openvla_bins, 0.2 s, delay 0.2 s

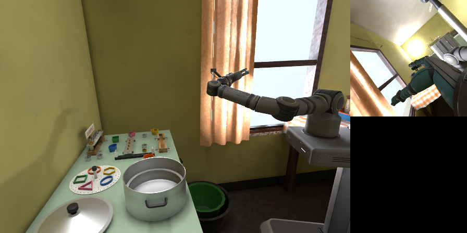R 333 -238 1026, 30 -38 87, 90 -18 -39, 81, tips 13 -10 103, 18 89 104, 3 90 105. Base. Camera 493, -4 -96 -29

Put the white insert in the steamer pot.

129 128 128 128 128 128 255 128 128 128 128 128 128 128 128 128 138 129 130
